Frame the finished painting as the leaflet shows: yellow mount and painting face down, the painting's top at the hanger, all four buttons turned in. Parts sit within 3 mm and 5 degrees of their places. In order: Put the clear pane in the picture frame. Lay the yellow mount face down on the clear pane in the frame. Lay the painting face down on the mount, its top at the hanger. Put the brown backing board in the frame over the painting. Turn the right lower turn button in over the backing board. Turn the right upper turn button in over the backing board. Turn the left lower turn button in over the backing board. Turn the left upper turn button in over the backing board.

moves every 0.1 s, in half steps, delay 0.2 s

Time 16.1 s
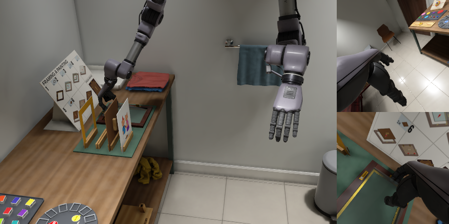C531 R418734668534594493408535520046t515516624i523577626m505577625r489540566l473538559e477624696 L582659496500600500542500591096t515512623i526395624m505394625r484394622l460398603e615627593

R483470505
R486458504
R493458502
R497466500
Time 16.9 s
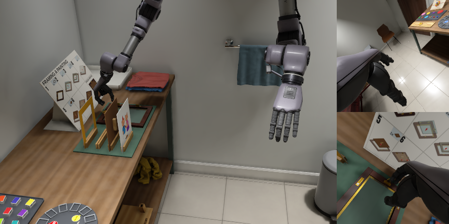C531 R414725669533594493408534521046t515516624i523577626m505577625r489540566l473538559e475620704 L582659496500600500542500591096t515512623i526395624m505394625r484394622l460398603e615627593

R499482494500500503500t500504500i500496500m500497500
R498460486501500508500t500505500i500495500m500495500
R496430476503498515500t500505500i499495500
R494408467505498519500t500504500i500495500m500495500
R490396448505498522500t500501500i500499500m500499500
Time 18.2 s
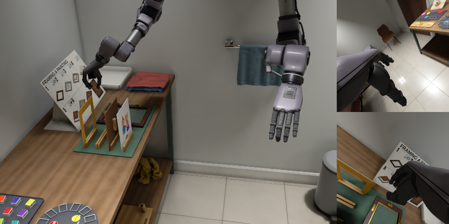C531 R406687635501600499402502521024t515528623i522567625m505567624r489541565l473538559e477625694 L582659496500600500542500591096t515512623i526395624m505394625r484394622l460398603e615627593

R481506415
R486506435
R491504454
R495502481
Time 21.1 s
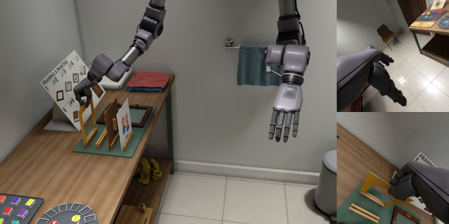C531 R401697612500600500402500521000t515540623i521551625m505551624r489541562l473538556e478629667 L582659496500600500542500591096t515512623i526395624m505394625r484394622l460398603e615627593

R501456508r500501497l500500498
R506460528
R511472550i498477488r500501497l500501498
R516484579
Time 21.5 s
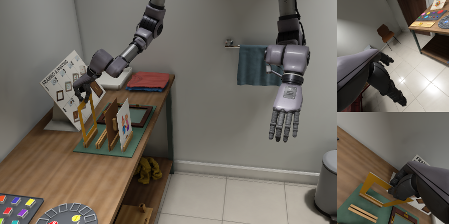C531 R401690613500600500402500521000t515540623i521551626m505551624r488541558l473538554e477628673 L582659496500600500542500591096t515512623i526395624m505394625r484394622l460398603e615627593

R520492596500498500500
R522498607r500501499l500501499
R523500606
R527500601500496503500
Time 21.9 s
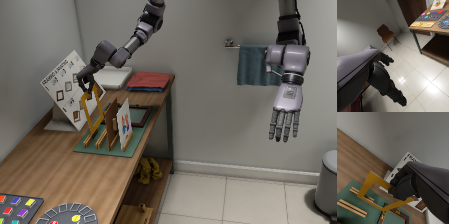C531 R405687630500600500402500520000t515540623i521551626m505551624r488542556l473539552e477625694 L582659496500600500542500591096t515512623i526395624m505394625r484394622l460398603e615627593

R535500597501490506500
R547502589500480510500l500501499
R554500579499472514500
R558500572499468517500
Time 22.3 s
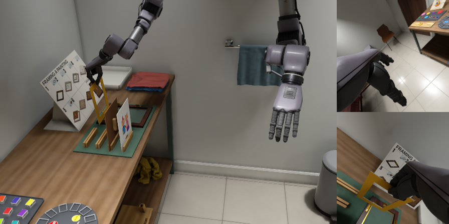C531 R411687651496600500401497515000t515540623i521551626m505551624r488543556l472539552e479614718 L582659496500600500542500591096t515512623i526395624m505394625r484394622l460398603e615627593

R555502565499468517500
R547502550497474513500
R531502532498482509500
R513500516
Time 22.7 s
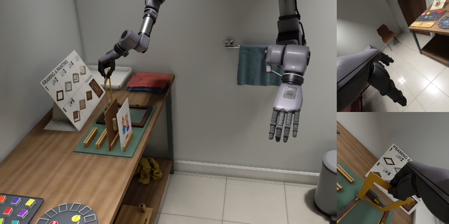C531 R422687665485599497401485493000t515540623i521551626m505551624r488543556l472540551e486602733 L582659496500600500542500591096t515512623i526395624m505394625r484394622l460398603e615627593

hold
R500500500
hold
R500502500
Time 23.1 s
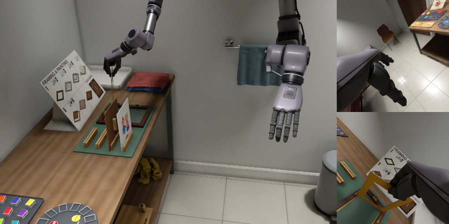C531 R425687668482598496402482488000t515540623i521551626m505551624r488543556l472540551e487600735 L582659496500600500542500591096t515512623i526395624m505394625r484394622l460398603e615627593

R500508500499500502500
R500516500
R500526500497502503500
R497532500497504503500
R496530499497504503500
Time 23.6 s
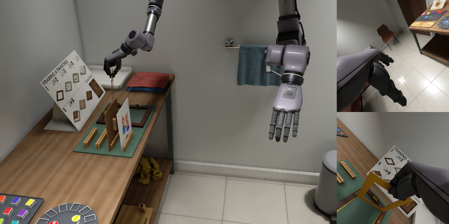C531 R425689668482598495403481488000t515540623i521551626m505551624r488543556l472540551e489602734 L582659496500600500542500591096t515512623i526395624m505394625r484394622l460398603e615627593

R493524499499508502500
R490516500500514500500
R484508500500520500500
R479502501500526500500t507534480i498476487m500485491
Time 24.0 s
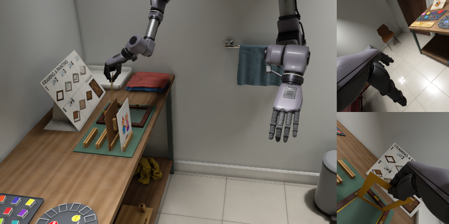C531 R424695668480598495402479493000t515540623i521551626m505551624r488543556l472540551e491607730 L582659496500600500542500591096t515512623i526395624m505394625r484394622l460398603e615627593

R474500500500528500500
R476502498500524500500
R477502500502520501500
R482502501502514501500
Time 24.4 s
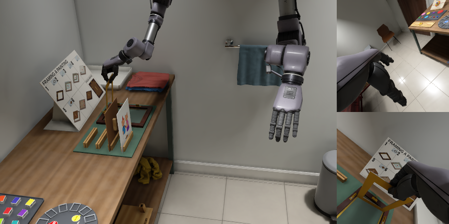C531 R419696668479598498403479511000t515540623i521551626m505551624r488543556l472540551e490611725 L582659496500600500542500591096t515512623i526395624m505394625r484394622l460398603e615627593

R489502501
R496500502500502500500
hold
hold
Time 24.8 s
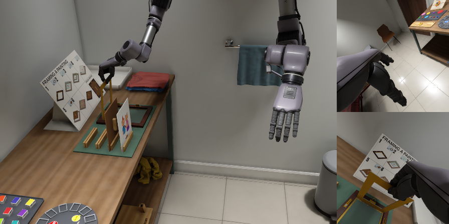C531 R416696668479598500404479518000t515540623i521551626m505551624r488543556l472540551e489613723 L582659496500600500542500591096t515512623i526395624m505394625r484394622l460398603e615627593

hold
R503500500t503518492i499487494m500492496
R506500499t499500500i500499500m500499500
R507500498t500499500i500501500m500501500
R507502498
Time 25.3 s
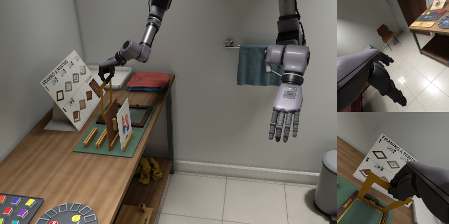C531 R416696668479598500404479519000t515539623i521551626m505551624r488543556l472540551e489613723 L582659496500600500542500591096t515512623i526395624m505394625r484394622l460398603e615627593

R514502496502500501500t500500499i500501499m500501499
R525504494i500505501m500502500
R543512491502502501500t501498499i500504498m500505500r500500501
R556518488502502504500t501493500i501512498m500509501r500498505l500499504
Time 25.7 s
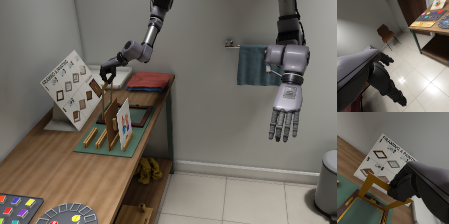C531 R420696667478598501404478519001t515536624i521550626m505553624r488543556l472540551e492614722 L582659496500600500542500591096t515512623i526395624m505394625r484394622l460398603e615627593

R567530484503502505500t500489501i502517499m500512501r500497506l501497505
R567538484t500488501i502518500m500513501r500498507l501498506
R565548486502502504500t499488501i501513501m500512501r500499505l500499505
R563556489503502505500t500489500i501510500m500512500r500500504
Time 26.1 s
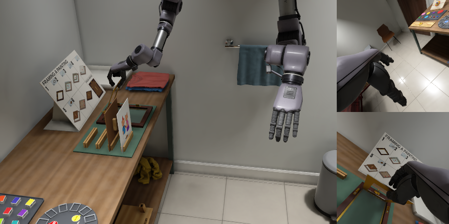C531 R432702665476597503405475519025t515526624i522567625m505565625r489540562l473538556e505619717 L582659496500600500542500591096t515512623i526395624m505394625r484394622l460398603e615627593

R561568488t500490500i501509501m500510500l500500502
R555572485502500504500m500507500
R550576489r500500501
R543576491502500501500
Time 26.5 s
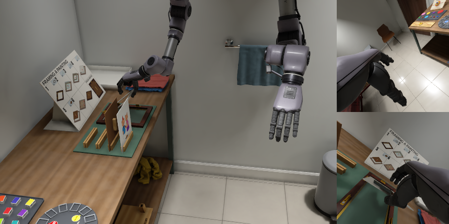C531 R444715662472596506406471520049t515514624i523579626m505578625r489540565l473538559e514624707 L582659496500600500542500591096t515512623i526395624m505394625r484394622l460398603e615627593

R529570495
R521562496
R517550498
R517536498
